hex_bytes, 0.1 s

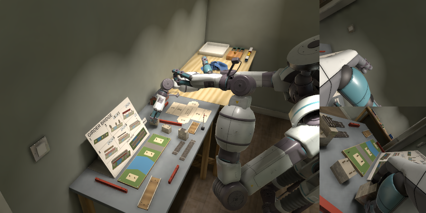R -54 1020 1393, -34 94 -4, -27 -14 -95, 37, tips 22 27 153, 30 84 155, 6 85 154. L 124 450 999, -34 -11 93, 90 -31 29, 119, tips 21 14 152, 30 -130 154, 6 -130 154. Camera 1939, -1 55 84, 100 2 0

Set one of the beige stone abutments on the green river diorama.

81E8807A58027F280DCFF800800800800800800800800800800800800800800800000800800800800800800800800800
